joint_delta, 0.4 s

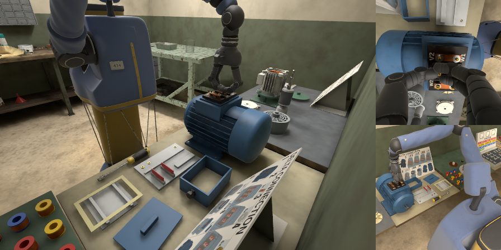R joints 132 1 -117 96 -60 39 -1, 696 173 267, 0 0 -100, -99 -10 0, 0, tips 0 -11 159, 15 0 156, -15 13 161. Torso joints 506. Camera 1155 -418 534, -65 57 -51, 65 76 2

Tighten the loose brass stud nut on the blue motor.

R472510541501451477886500t500523484i500491494m500475485
